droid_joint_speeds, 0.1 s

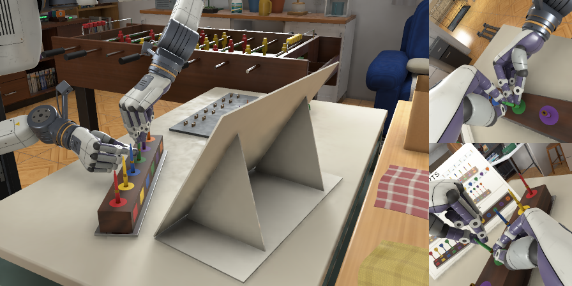R joints -7 -1 -54 107 -65 -48 139, 437 124 74, 62 73 -28, 76 -65 0, 0, tips 11 41 124, 17 49 125, 7 44 67, -10 42 60, -21 41 54. L joints 96 51 -114 108 121 -47 -63, 450 140 108, 2 1 -100, 18 98 2, 0, tips 12 -46 122, 16 -55 125, 6 -45 63, -10 -43 55, -22 -42 51. Torso joints 659. Base. Camera 1098 -397 448, -58 71 -40, 78 63 0

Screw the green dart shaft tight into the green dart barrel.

[0.00, -0.01, 0.00, 0.02, 0.01, -0.01, -0.03, 1.00, 0.000, 0.000, 0.000, 0.000, 0.000, 0.000, 0.000, 0.000, 0.000, 0.000, 0.000, 0.000, 0.000, 0.000, 0.000, -0.09, -0.59, 0.16, -0.64, 0.32, -1.25, -1.69, 1.00, 0.000, 0.000, 0.000, 0.000, 0.000, 0.000, 0.000, 0.000, 0.000, 0.000, 0.000, 0.000, 0.000, 0.000, 0.000, -0.008, 0.000, 0.000, 0.00]
